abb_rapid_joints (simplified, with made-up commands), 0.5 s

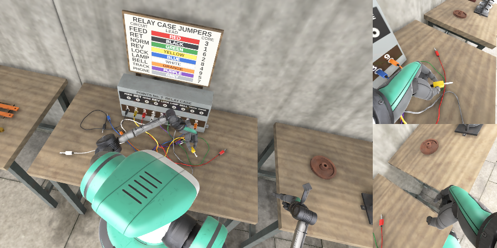R joints -6 63 23 111 73 -75 80, 468 -393 1018, 24 70 -68, 58 -66 -48, 28, tips 15 17 124, 15 76 125, 6 44 74, -10 40 66, -21 39 59. L joints 40 38 -34 101 75 -77 33, 468 80 960, -44 -49 -75, -89 35 29, 2, tips 13 -35 124, 16 -59 125, 7 -45 62, -10 -43 56, -22 -42 51. Torso joints 298. Base. Camera -152 -153 2055, 54 25 -80, 55 -83 11
T_ROB_R: MoveAbsJ [-6.5,63.5,23.2,110.9,72.6,-74.8,80.3], v10, fine, tool0;
T_ROB_R: g_MoveTo 27.5;
T_ROB_R: Set_thumb [14.8,17.4,124.4];
T_ROB_R: Set_index [15.1,76.1,125.3];
T_ROB_R: Set_middle [6.3,43.6,74.5];
T_ROB_R: Set_ring [-10.2,40.3,65.9];
T_ROB_R: Set_little [-21.2,38.7,59.3];
T_ROB_L: MoveAbsJ [40.4,38.4,-34.4,100.9,75.2,-77.2,33.4], v10, fine, tool0;
T_ROB_L: g_MoveTo 2.0;
T_ROB_L: Set_thumb [13.3,-35.2,124.1];
T_ROB_L: Set_index [16.3,-59.5,125.5];
T_ROB_L: Set_middle [6.7,-44.9,62.1];
T_ROB_L: Set_ring [-10.5,-43.4,55.6];
T_ROB_L: Set_little [-22.4,-42.4,50.8];
Set_torso [297.9];
Set_base [0.0,0.0,0.0];

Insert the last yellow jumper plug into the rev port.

T_ROB_R: g_MoveTo 27.6;
T_ROB_R: Set_thumb [15.0,17.6,124.7];
T_ROB_R: Set_index [15.8,76.4,125.2];
T_ROB_R: Set_middle [6.3,43.6,74.0];
T_ROB_R: Set_ring [-10.2,40.4,66.1];
T_ROB_R: Set_little [-20.9,38.7,59.3];
T_ROB_L: MoveAbsJ [43.3,39.1,-33.7,106.0,67.6,-82.5,61.8], v80, fine, tool0;
T_ROB_L: g_MoveTo 0.0;
T_ROB_L: Set_thumb [16.5,-51.4,118.3];
T_ROB_L: Set_index [18.5,-43.7,119.6];
T_ROB_L: Set_middle [6.7,-44.9,62.4];
T_ROB_L: Set_ring [-10.6,-43.6,55.2];
T_ROB_L: Set_little [-22.0,-42.3,51.1];
